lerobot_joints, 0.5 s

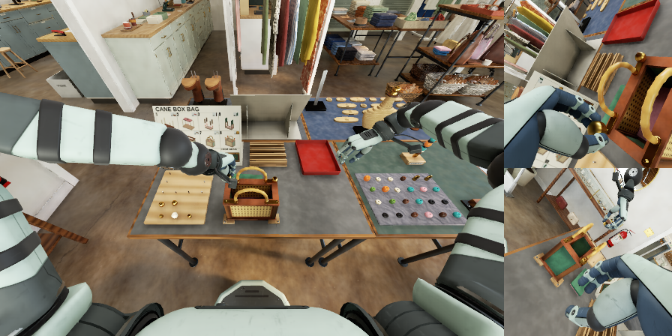R joints 126 43 27 63 22 -84 -130, 518 -327 251, -2 17 -99, -13 98 17, 28, tips 13 19 104, 20 60 106, 5 59 105, -9 34 56. L joints 146 21 45 127 37 6 -11, 454 75 247, 0 0 -100, -94 34 0, 15, tips 13 -25 105, 20 -51 105, 5 -53 105, -8 -36 47. Torso joints 743. Base. Head 0 50. Camera 131 -1 679, 64 0 -77, 0 -100 0
{"right_j1.pos": 126.0, "right_j2.pos": 42.9, "right_j3.pos": 26.5, "right_j4.pos": 62.9, "right_j5.pos": 21.6, "right_j6.pos": -84.1, "right_j7.pos": -129.7, "right_grip.pos": 35, "right_thumb_x.pos": 12.6, "right_thumb_y.pos": 19.1, "right_thumb_z.pos": 104.4, "right_index_x.pos": 19.8, "right_index_y.pos": 59.7, "right_index_z.pos": 105.6, "right_middle_x.pos": 5.1, "right_middle_y.pos": 59.5, "right_middle_z.pos": 105.1, "right_ring_x.pos": -8.6, "right_ring_y.pos": 33.9, "right_ring_z.pos": 55.5, "left_j1.pos": 146.5, "left_j2.pos": 21.4, "left_j3.pos": 44.6, "left_j4.pos": 127.2, "left_j5.pos": 37.0, "left_j6.pos": 5.6, "left_j7.pos": -11.2, "left_grip.pos": 18, "left_thumb_x.pos": 13.3, "left_thumb_y.pos": -24.7, "left_thumb_z.pos": 104.5, "left_index_x.pos": 20.3, "left_index_y.pos": -50.9, "left_index_z.pos": 105.2, "left_middle_x.pos": 5.4, "left_middle_y.pos": -53.1, "left_middle_z.pos": 105.1, "left_ring_x.pos": -8.3, "left_ring_y.pos": -35.8, "left_ring_z.pos": 47.4, "t1.pos": 742.9, "forward.pos": 0.0, "left.pos": 0.0, "turn_left.pos": 0.0, "pan.pos": -0.1, "tilt.pos": 50.4}

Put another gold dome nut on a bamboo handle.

{"right_j1.pos": 125.9, "right_j2.pos": 42.9, "right_j3.pos": 26.6, "right_j4.pos": 63.0, "right_j5.pos": 21.6, "right_j6.pos": -83.9, "right_j7.pos": -129.7, "right_grip.pos": 34, "right_thumb_x.pos": 12.7, "right_thumb_y.pos": 19.0, "right_thumb_z.pos": 104.4, "right_index_x.pos": 19.8, "right_index_y.pos": 59.5, "right_index_z.pos": 104.7, "right_middle_x.pos": 5.0, "right_middle_y.pos": 59.7, "right_middle_z.pos": 105.2, "right_ring_x.pos": -7.8, "right_ring_y.pos": 33.9, "right_ring_z.pos": 55.7, "left_j1.pos": 143.5, "left_j2.pos": -0.3, "left_j3.pos": 57.5, "left_j4.pos": 116.7, "left_j5.pos": 39.9, "left_j6.pos": 1.9, "left_j7.pos": 3.4, "left_grip.pos": 0, "left_thumb_x.pos": 13.8, "left_thumb_y.pos": -32.5, "left_thumb_z.pos": 102.6, "left_index_x.pos": 19.6, "left_index_y.pos": -47.5, "left_index_z.pos": 104.3, "left_middle_x.pos": 5.1, "left_middle_y.pos": -48.8, "left_middle_z.pos": 104.0, "left_ring_x.pos": -8.2, "left_ring_y.pos": -35.8, "left_ring_z.pos": 47.3, "t1.pos": 744.1, "forward.pos": 0.2, "left.pos": 0.0, "turn_left.pos": 0.0, "pan.pos": 0.1, "tilt.pos": 50.4}
